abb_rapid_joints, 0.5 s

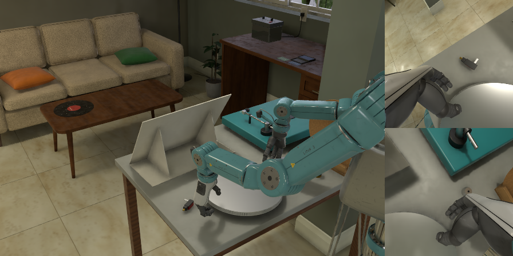R joints 37 5 -28 52 24 -80 107, 504 -123 64, 0 67 -74, 0 -74 -67, 46, tips 15 16 124, 21 77 126, 4 78 125. L joints 35 11 -19 53 25 -82 97, 504 207 63, -1 -67 -74, 0 -74 67, 46, tips 15 -16 124, 21 -77 126, 4 -77 125. Torso joints 456. Base. Camera -165 1009 904, 61 -64 -47, -73 -68 -1
T_ROB_R: MoveAbsJ [37.0,4.8,-27.7,51.5,24.1,-80.3,107.4], vmax, fine, tool0;
T_ROB_R: g_MoveTo 45.8;
T_ROB_R: Set_thumb [15.3,16.5,124.2];
T_ROB_R: Set_index [21.0,77.0,125.6];
T_ROB_R: Set_middle [4.2,77.5,125.3];
T_ROB_L: MoveAbsJ [35.2,11.3,-19.4,52.8,25.1,-81.9,97.2], vmax, fine, tool0;
T_ROB_L: g_MoveTo 45.8;
T_ROB_L: Set_thumb [15.1,-16.4,124.2];
T_ROB_L: Set_index [21.1,-77.0,125.6];
T_ROB_L: Set_middle [4.3,-77.4,125.3];
Set_torso [456.1];
Set_base [0.0,0.0,0.0];

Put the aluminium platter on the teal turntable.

T_ROB_R: MoveAbsJ [39.5,0.6,-28.4,41.0,22.8,-73.5,106.9], vmax, fine, tool0;
T_ROB_R: Set_thumb [15.4,16.0,124.3];
T_ROB_R: Set_index [21.0,77.2,125.7];
T_ROB_R: Set_middle [4.2,77.7,125.4];
T_ROB_L: MoveAbsJ [36.3,8.0,-20.5,45.8,22.9,-76.3,98.1], vmax, fine, tool0;
T_ROB_L: g_MoveTo 45.9;
T_ROB_L: Set_thumb [15.1,-15.8,124.4];
T_ROB_L: Set_index [21.0,-77.2,125.7];
T_ROB_L: Set_middle [4.3,-77.7,125.4];
